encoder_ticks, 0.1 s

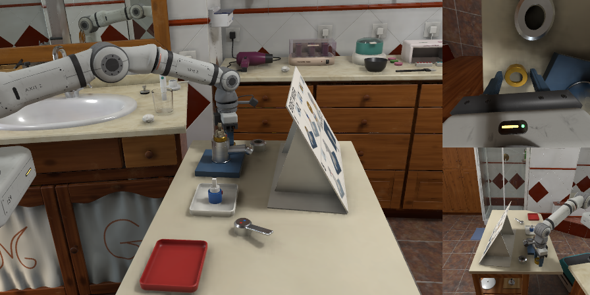R joints -21 73 38 0 69 -160, 763 268 12, 0 0 -100, 2 -100 0, 60. Torso joints 487. Camera 589 -966 533, 11 91 -39, 99 -14 -4
1810,2881,2484,2046,2828,228,60,487

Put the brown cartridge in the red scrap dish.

1810,2880,2485,2046,2826,228,66,487
